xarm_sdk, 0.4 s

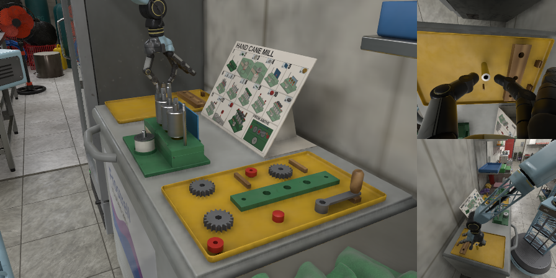R 773 -212 961, 5 -6 -100, 67 -73 8, 32, tips 0 -29 176, 30 123 159, 0 27 178, -30 124 157. Base. Camera -493 -784 1286, 88 26 -39, 29 -96 0
arm.set_servo_cartesian([773.1, -211.9, 960.7, 175.2, 0.2, 42.5])
arm.set_gripper_position(180)
arm.move_thumb(0.0, -28.7, 176.3)
arm.move_index(30.3, 122.9, 158.7)
arm.move_middle(0.0, 26.9, 178.3)
arm.move_ring(-30.3, 124.5, 157.2)
base.move(0.0, 0.0, 0.0)

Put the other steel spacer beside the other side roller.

arm.set_servo_cartesian([773.6, -211.6, 944.4, 175.1, 0.1, 42.4])
arm.move_thumb(0.0, -29.4, 175.8)
arm.move_index(30.3, 125.1, 156.6)
arm.move_middle(0.0, 26.6, 178.2)
arm.move_ring(-30.3, 124.4, 157.3)
